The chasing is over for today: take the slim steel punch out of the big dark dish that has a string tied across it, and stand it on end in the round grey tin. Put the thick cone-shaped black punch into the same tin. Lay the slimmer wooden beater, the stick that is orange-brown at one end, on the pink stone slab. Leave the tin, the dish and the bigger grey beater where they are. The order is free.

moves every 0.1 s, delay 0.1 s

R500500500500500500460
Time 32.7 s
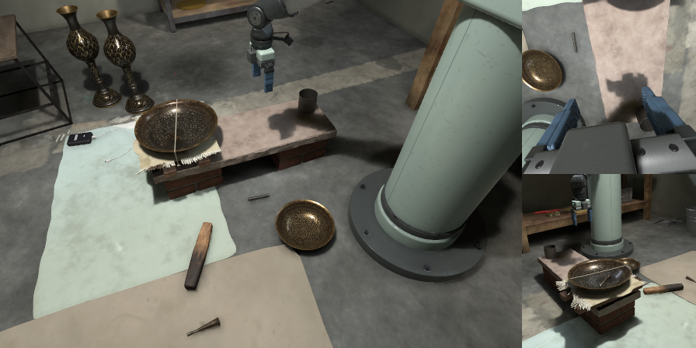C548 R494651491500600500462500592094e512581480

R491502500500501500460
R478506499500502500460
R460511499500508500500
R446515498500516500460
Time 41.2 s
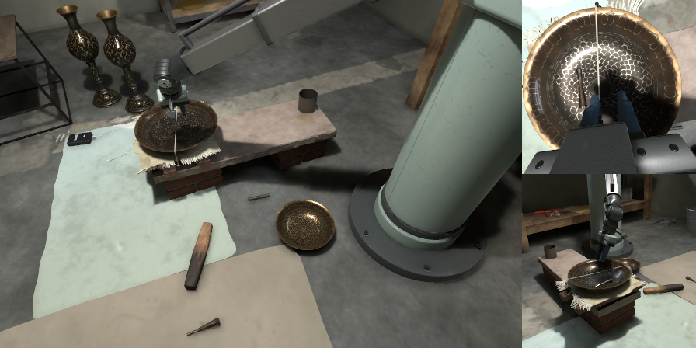C548 R417678486491592537596497529028e443612459

R499500499
R494503493500500501500
R488507485501501502500
R482511478502502504500
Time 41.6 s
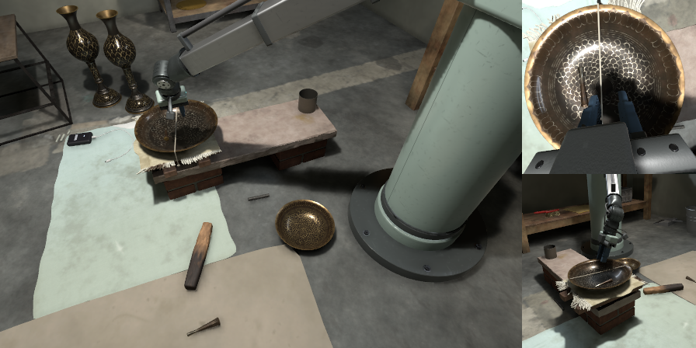C548 R415678484490592537596498529028e443613458

R478513474503503506500
R477517477503503507500
R478521482503502506500
R484527496501502504500
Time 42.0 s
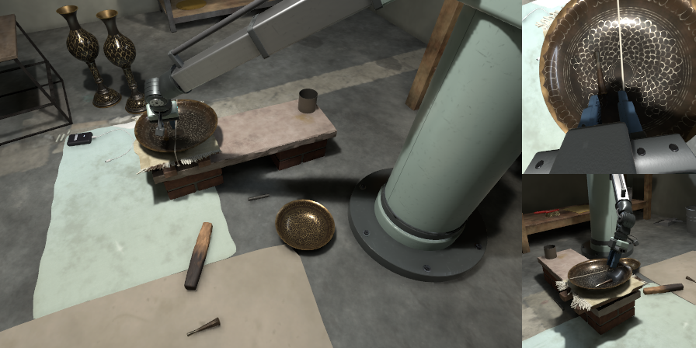C548 R406685474484590541597505525028e437619447

R490531508500501502500
R494527513500500501500
R496519509
R498514506
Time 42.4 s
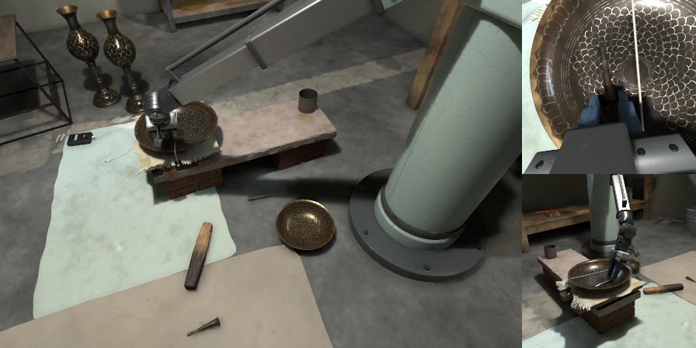C548 R402697477482589542597508524028e433632449

R499510505
R499505503
hold
R500500500500500500472
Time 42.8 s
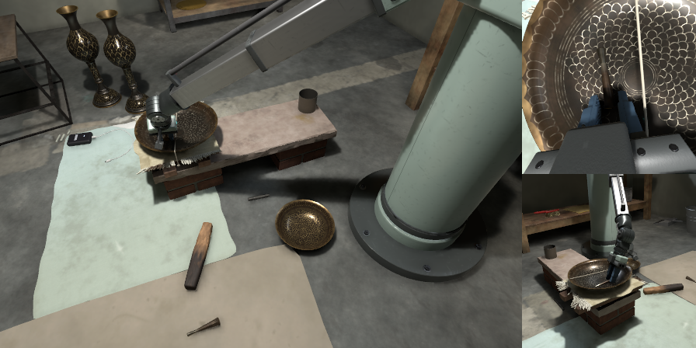C548 R402700478482589542597508524028e432635450

hold
hold
hold
hold
hold
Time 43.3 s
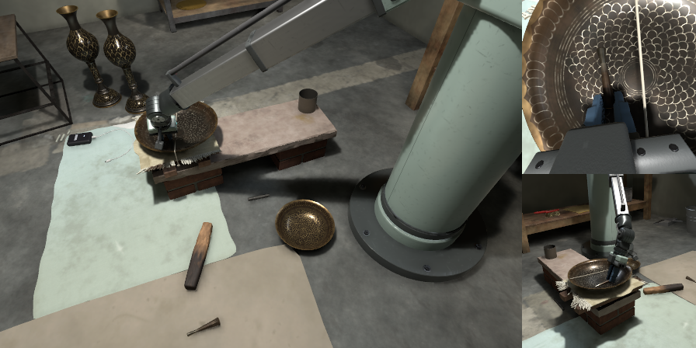C548 R402700478482589542597508524017e432635450

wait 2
R500492500
R500483500
R501470500
R505461502500500499500
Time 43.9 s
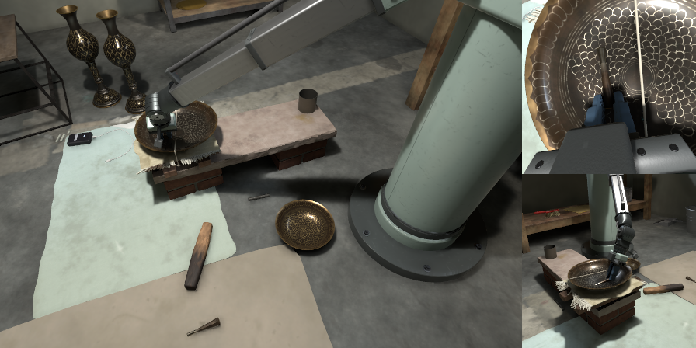C548 R402696478482589542597508524017e432632450

R520458509499498497500
R536461516498496493500
R551475522495493489500
R558487524493491485500
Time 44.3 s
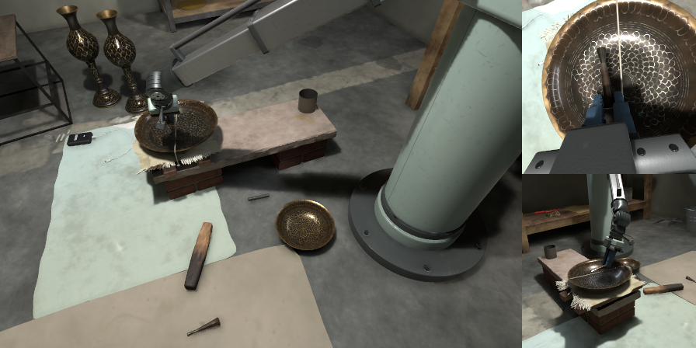C548 R412679482487591539596502528017e443613457

R563494527492490482500
R561496526491489482500
R563496526490489483500
R563495525490488483500
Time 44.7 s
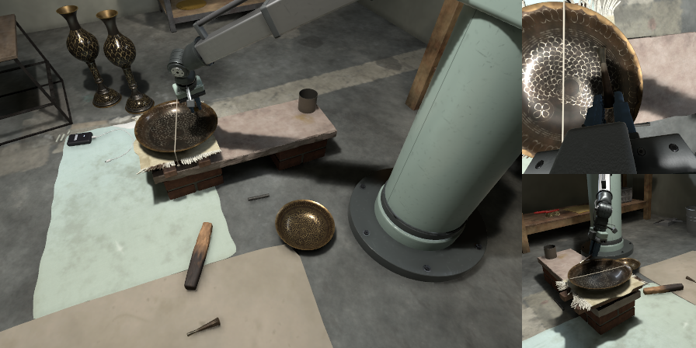C548 R435676493503596529590485541017e454609469

R562495525489488483500
R563495526488488483500
R563494526487489484500
R562494525487489485500
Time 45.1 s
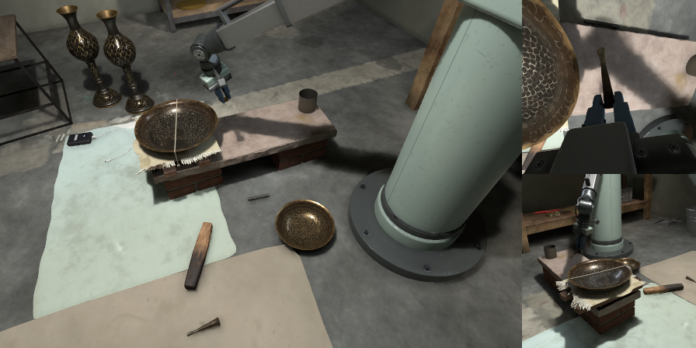C548 R462674504523596515576473559017e469606486

R562495526487489485500
R562496526486489486500
R563496526485489486500
R563497526484489486500
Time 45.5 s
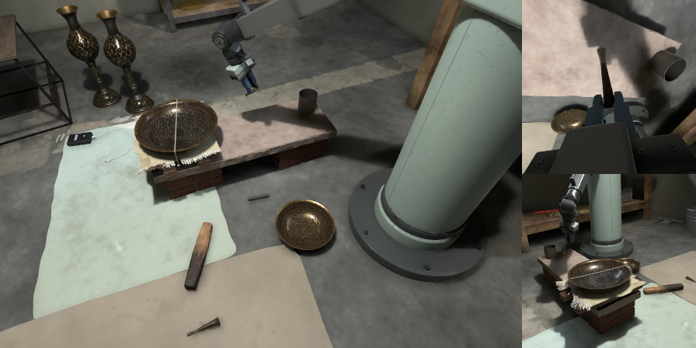C548 R492672516543590499557473578017e487607507

R563497527484489486500
R562498527483490487500
R562499527483491488500
R562500527483491489500
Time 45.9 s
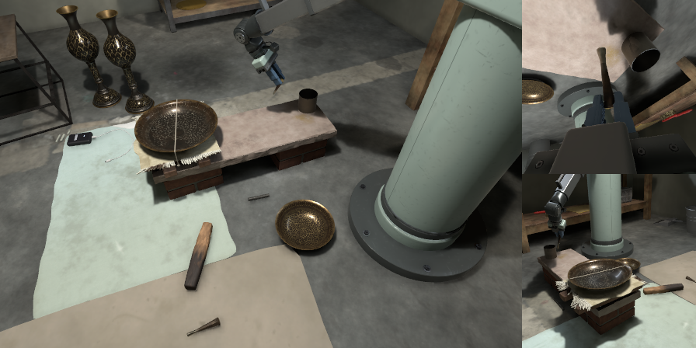C548 R518670528560578486540485590017e502613524

R560501526486493491500
R557502526489495493500
R547503522494496495500
R535503517497498497500
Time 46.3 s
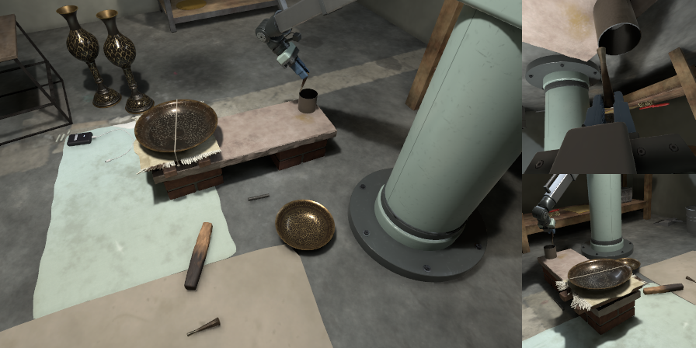C548 R540671537570568478532498595017e514618534

R519501510
R506500504
hold
hold
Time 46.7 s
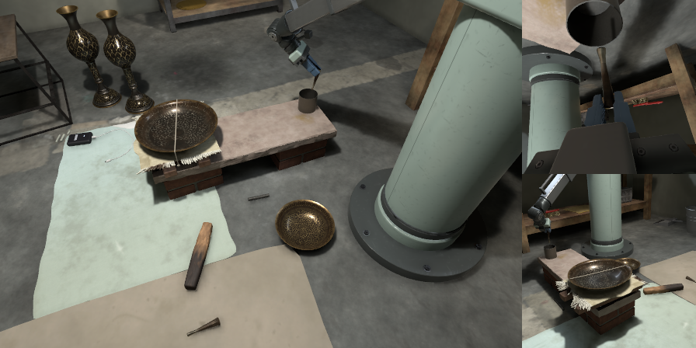C548 R550671542572566477530500595017e522619539

hold
R499513500
R498526500500499500500
R498537500499499499500
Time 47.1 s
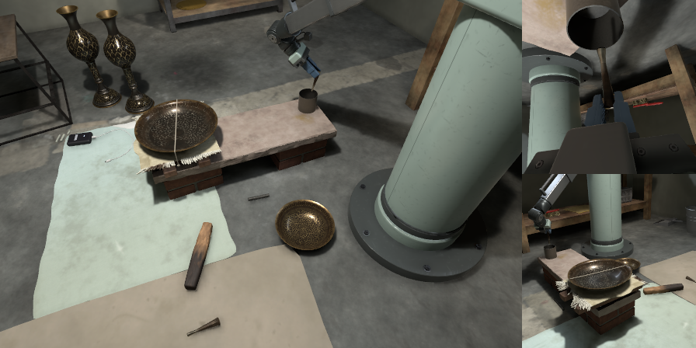C548 R550677542572566478530500596017e521625539

R499539500
R500534500499500499500
R500525500
R500518500499499500500
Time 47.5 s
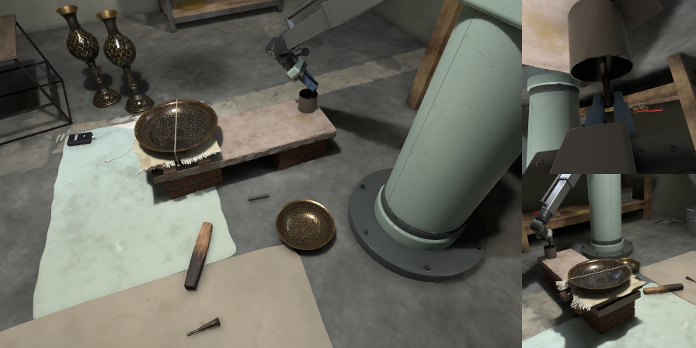C548 R550691542573564477529501596017e520639540

R500512500500499500510
R500507500500500500509
hold
hold
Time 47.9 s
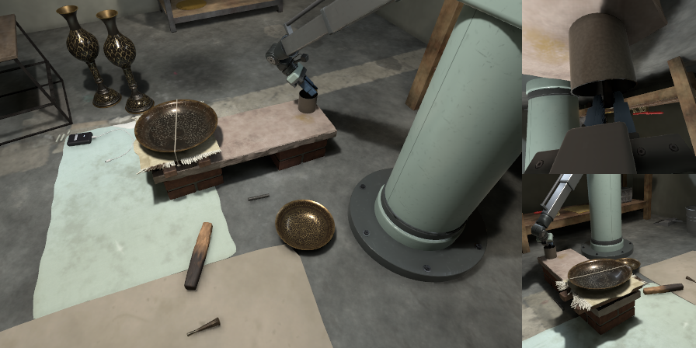C548 R550695542573564477529501596024e520642540

hold
hold
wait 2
R496489501
R490478499500500500512
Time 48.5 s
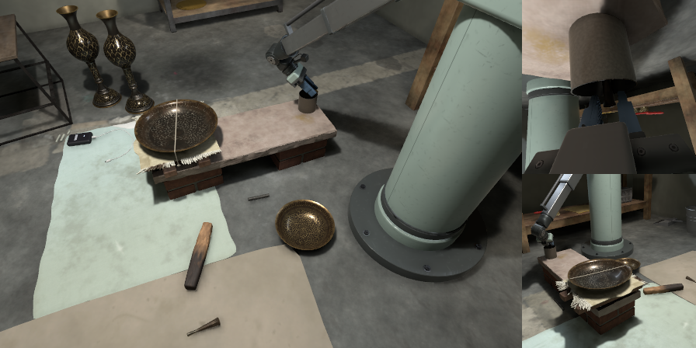C548 R550695542573564477529501596026e520642540

R482470487
R474470472500500501500
R470478457499499503500
R468487447498498506500
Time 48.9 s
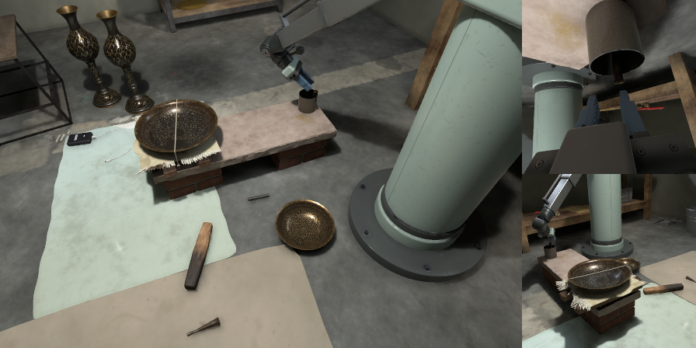C548 R541682534573565477529502596038e511629530

R467492441498498508500
R468494441498498510500
R467495439497498512500
R467495441497497513500
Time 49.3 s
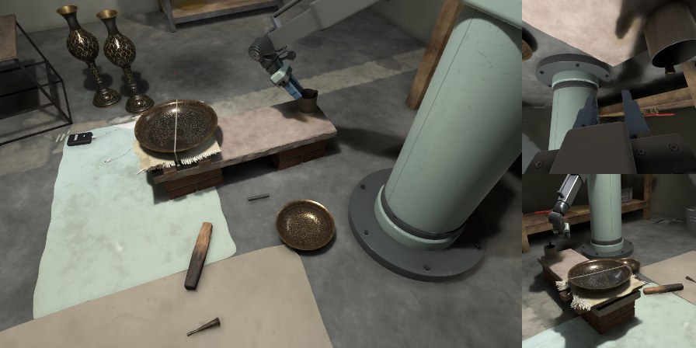C548 R527679509565573478524508597038e505621507

R466495440497497513500
R466495440498497513500
R465495440498496513500
R466495440498496513500
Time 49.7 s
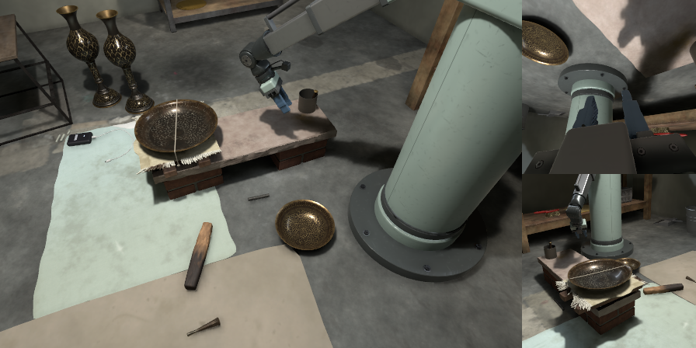C548 R515677487554581478518514597038e501615489

R467497440498496514500
R467500439498496514500
R469504439498496513500
R471507438498496513500
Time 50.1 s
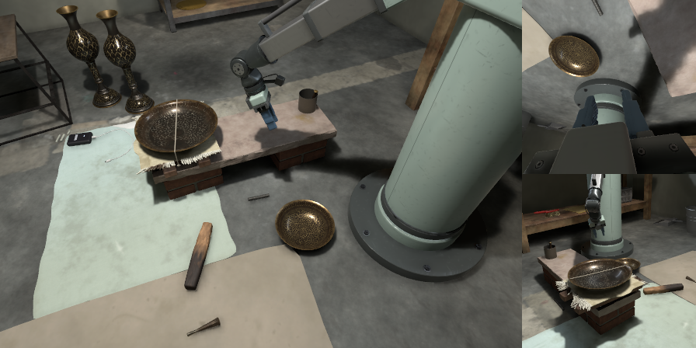C548 R500676458537590479507519598038e497609460

R473510438499496513500
R474514437499496514500
R476519437499495514500
R479523437499495513500
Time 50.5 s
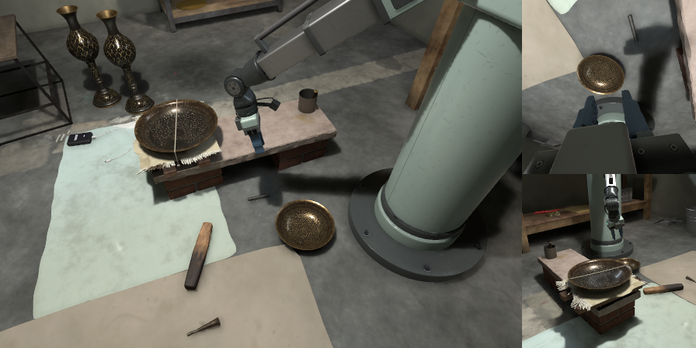C548 R490679435524595480499521598038e496609442

R481526439500495513500
R483529439500496514500
R485530441500496513500
R485532441500495513500
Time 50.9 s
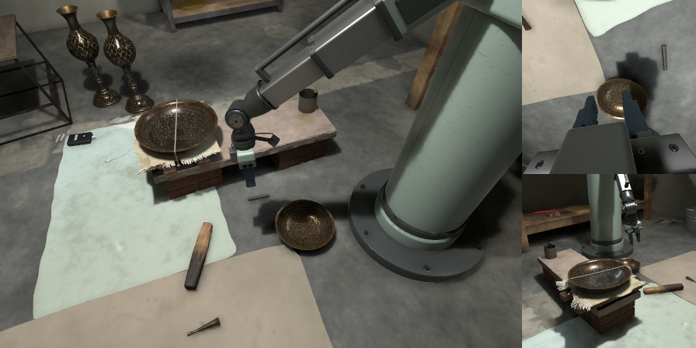C548 R482691406505598482487519597038e498619413

R485533441501495513500
R486532442501495513500
R487532442501495513500
R486532442501495513500
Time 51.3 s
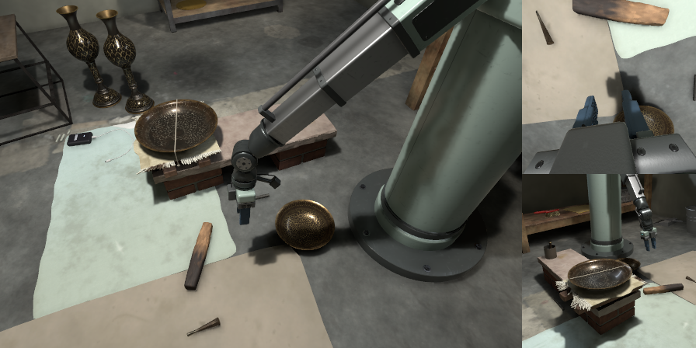C548 R477703384490598483477514596038e500629396

R486532442502495513500
R486532441502495513500
R486533440502495512500
R487533443502496510500
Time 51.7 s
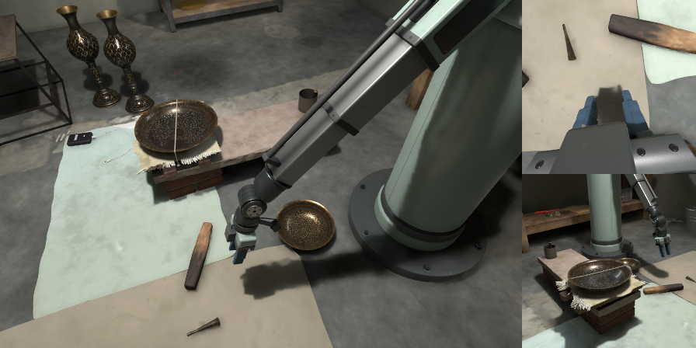C548 R471718356471595485468505594038e504647368

R486535445501497507500
R485536449500498505500
R485535463500499503500
R488529481
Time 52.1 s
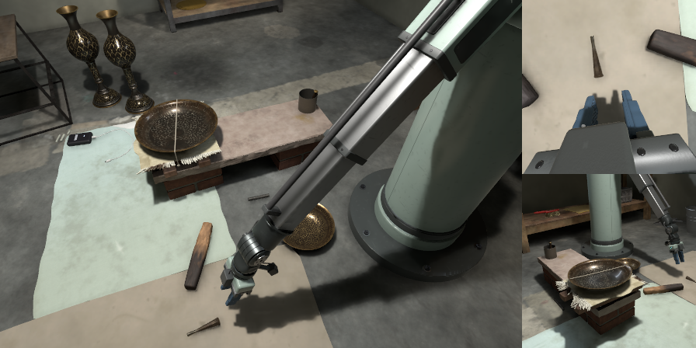C548 R466731336463592485464501593038e502659352

R493518492
hold
hold
hold
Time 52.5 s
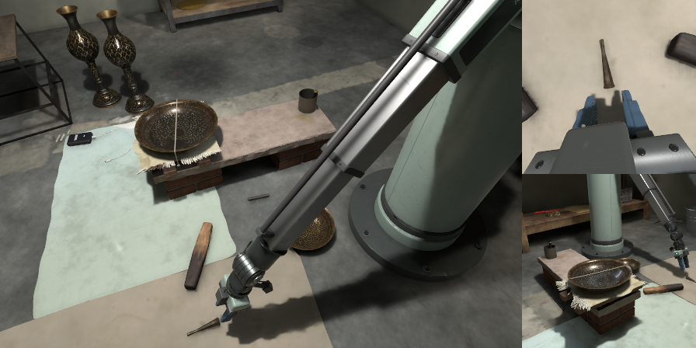C548 R463739330462592485464500593038e499667347

hold
hold
R496510499
R492519497
R489527495
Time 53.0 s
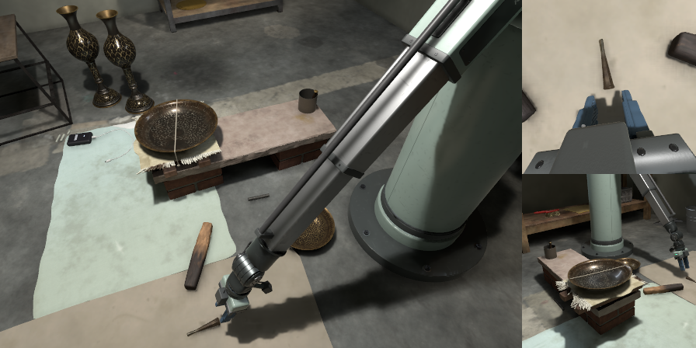C548 R461743330463592485464500593038e497671346

R489528495
R490525496
R493516498
R495511498
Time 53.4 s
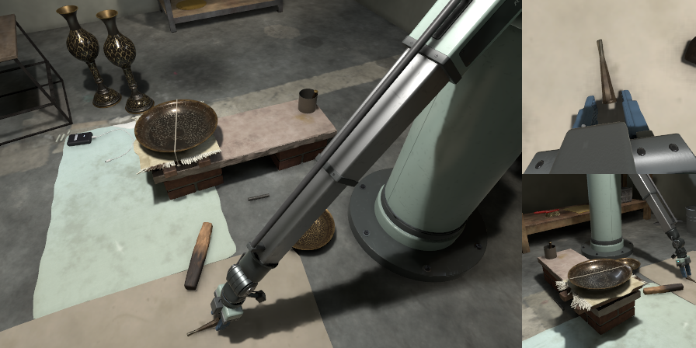C548 R457752328463592485464500593038e494679345

R496508498
R498505499
hold
R500500500500500501462
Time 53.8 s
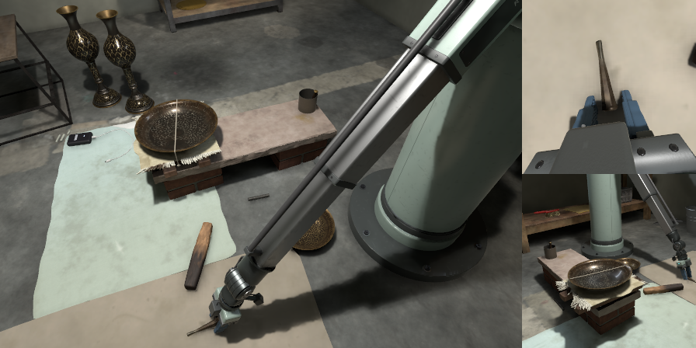C548 R456755328462592485464500593038e492683344

hold
hold
hold
hold
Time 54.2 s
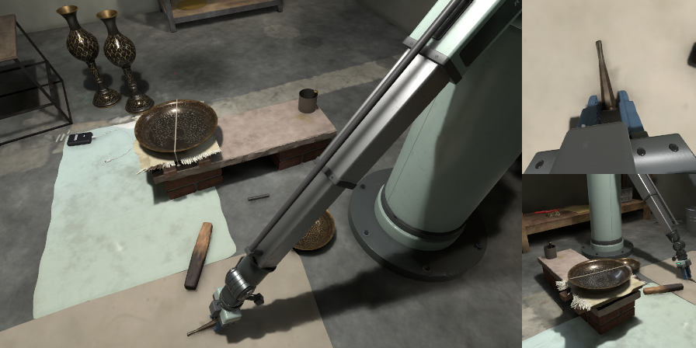C548 R456755328462591485464500593022e492683344

hold
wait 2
R500493500
R501484502
R502472508
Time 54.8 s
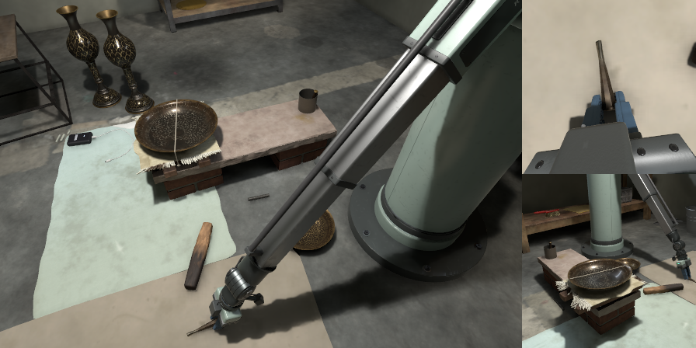C548 R456753328462591485464500593021e493680344

R505465518500502500500
R509462534500506498500
R513463548501509496500
R515467556501511494500
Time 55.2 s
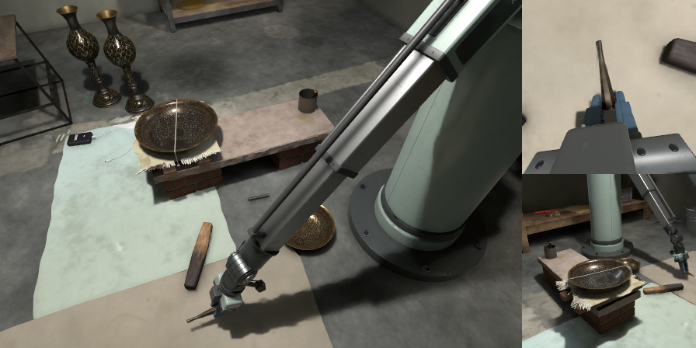C548 R459739338463592487469501595021e496665355

R517469558501513492500
R517470557501514490500
R517470558501515489500
R517471557501516489500
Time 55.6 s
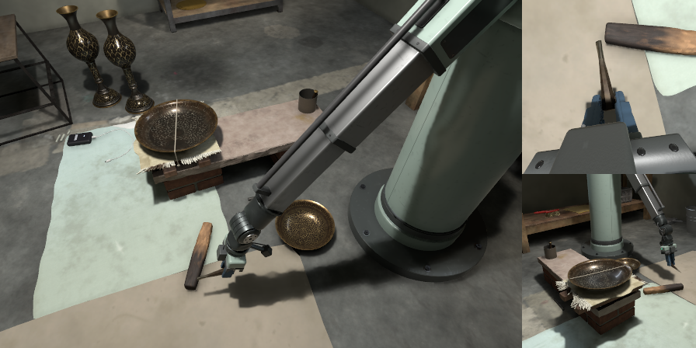C548 R466725363473596494487502599021e497650374

R518470558500517488500
R519469558500518488500
R518469557499518489500
R517469558498518489500
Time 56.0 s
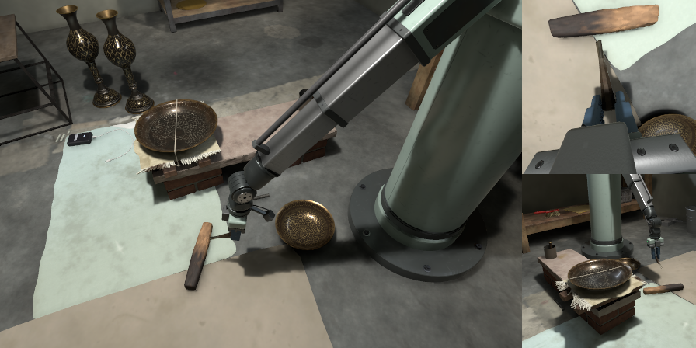C548 R472714384487599498509503600021e497639388

R518470557498518489500
R517470556497518489500
R517469556496518489500
R517469557496519489500
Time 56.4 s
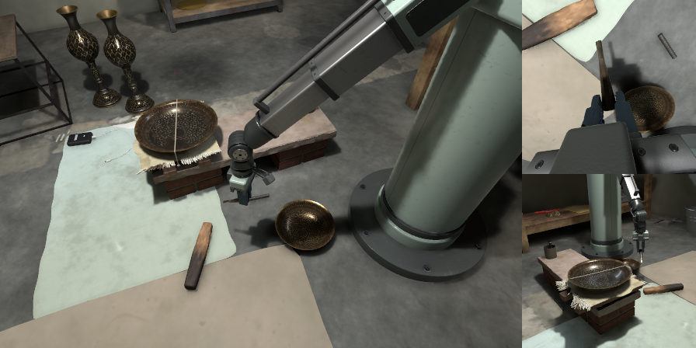C548 R480701408502600496535503593021e497627411

R517469555496518490500
R516469555495519491500
R516469554494518491500
R515469554493518492500
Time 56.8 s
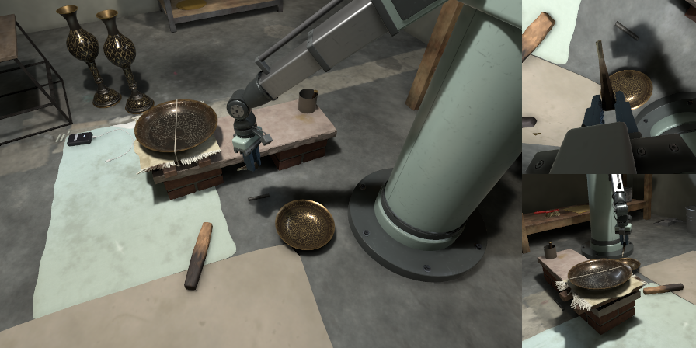C548 R487688432515598486560503580021e497615436

R516469555493518492500
R516470554493518492500
R517472554492517493500
R519474556491517493500
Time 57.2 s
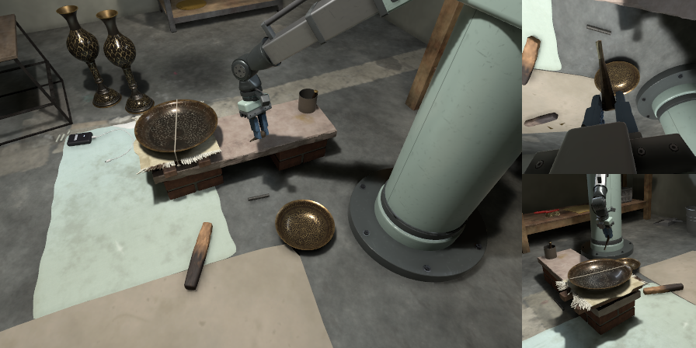C548 R495673458520593468581502558021e502604471

R521478556490517493500
R523482556490517493500
R525486555490516494500
R528490555488516494500
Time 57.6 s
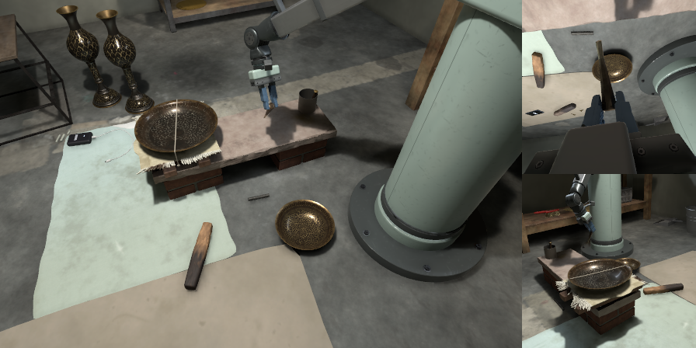C548 R504664481519585450593501536021e511602502

R530494555488516494500
R532498555487515494500
R532502552486514494500
R534506551487514495500
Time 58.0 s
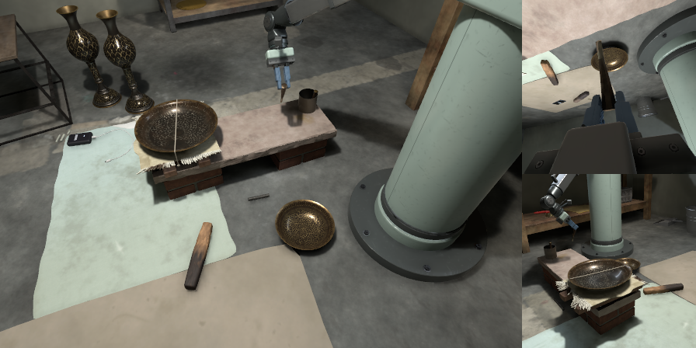C548 R517662505511572432599498514021e526608532

R535508552489513497500
R535509551492512498500
R534511550493511498500
R527509540496509499500
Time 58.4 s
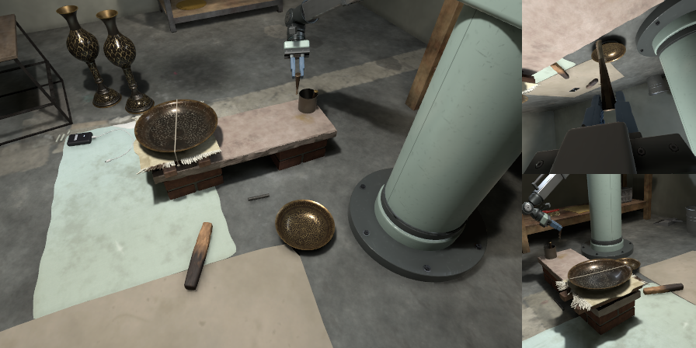C548 R529665524501561421600494497021e540615552

R520507530499506500500
R510504515
R503502505500501500500
R500500500
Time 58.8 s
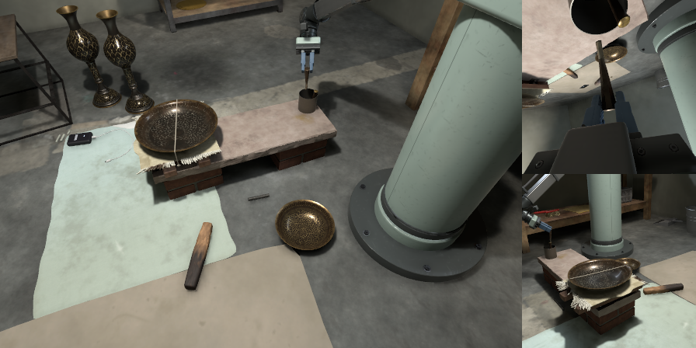C548 R538668538494558419599493487021e551620565

hold
hold
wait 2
R499500499
hold
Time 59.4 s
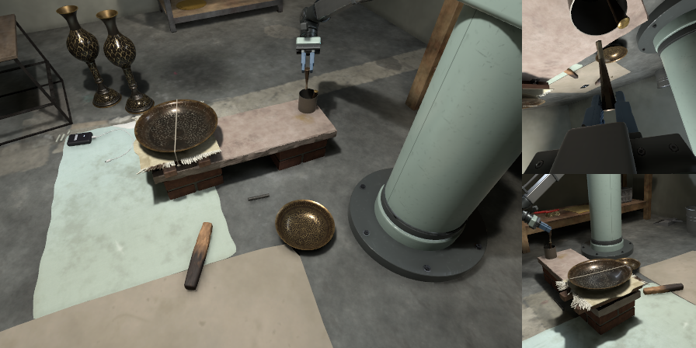C548 R538668537493558419599493487021e551620565

hold
hold
R500513499
R500527497
R499538497500500499500
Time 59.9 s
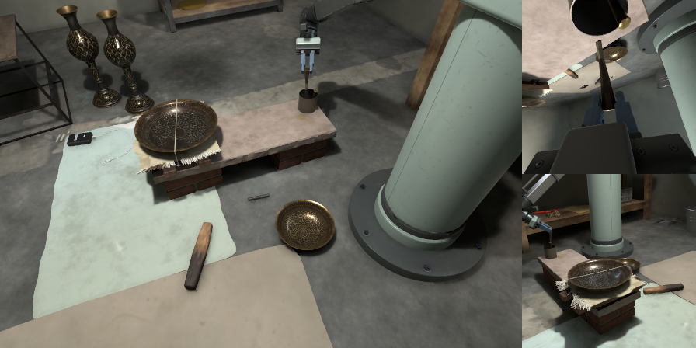C548 R538671537493558419599493487021e551625565

R499542499
R500538500501500499500
R501529500
R500520500
